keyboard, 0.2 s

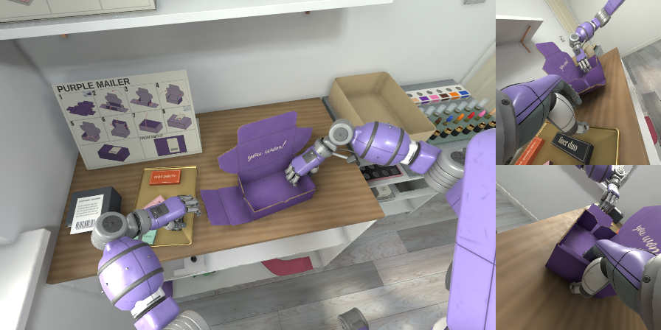R 184 731 443, 0 100 0, -93 0 -37, 22, tips 15 29 124, 21 67 125, 4 65 126, -13 65 122. L -174 689 286, 30 93 22, -74 37 -57, 40, tips 15 -19 124, 21 -75 125, 4 -74 125, -12 -75 122. Base. Camera 1548, 0 82 57, 100 0 0

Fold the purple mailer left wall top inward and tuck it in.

R> z4 index 1 -1 0 L> d3 x1
